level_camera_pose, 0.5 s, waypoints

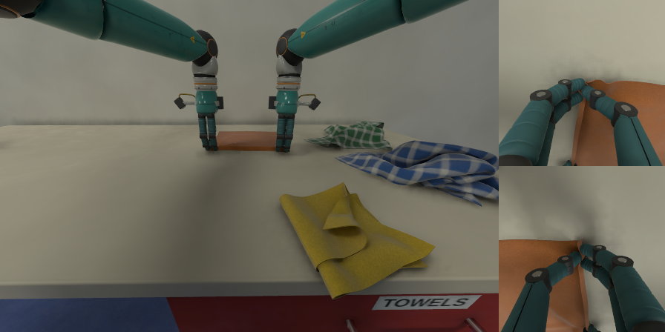R 95 157 460, -1 100 -1, -9 -1 -100, 0, tips 0 -9 146, 12 5 148, -12 5 148. L -112 157 470, -1 100 -1, -3 1 100, 0, tips 0 8 146, 12 -4 147, -12 -5 148. Base. Head 0 26. Camera 976, 0 44 90, 100 0 0
R524539365499600499491499400000t500500500i500500500m500500500 L472539368499600499497501600000t500500500i500500500m500500500 B500500500 E500500

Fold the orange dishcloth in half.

R524538365498600500494500400000t500513495i500488495m500490495 L472538367500600499498501600000t500488495i500508497m500511495
